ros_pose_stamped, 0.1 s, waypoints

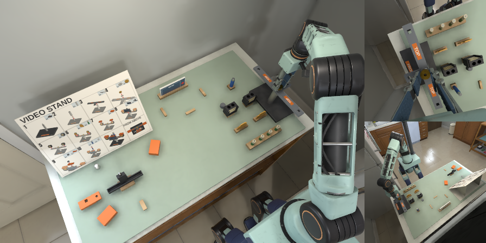R 478 -324 160, 0 2 -100, 11 99 2, 28. Base. Camera 169 357 987, 40 -25 -88, -52 -85 0
pose: {position: {x: 0.4781, y: -0.3243, z: 0.1603}, orientation: {x: -0.053, y: -0.999, z: -0.008, w: 0.001}}
gripper: {position: 0.0281}
base: {forward: 0.0000, left: 0.0000, turn_left: 0.000}

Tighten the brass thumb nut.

pose: {position: {x: 0.4788, y: -0.3238, z: 0.1611}, orientation: {x: -0.048, y: -0.999, z: -0.006, w: 0.000}}
gripper: {position: 0.0003}
base: {forward: 0.0000, left: -0.0001, turn_left: 0.000}
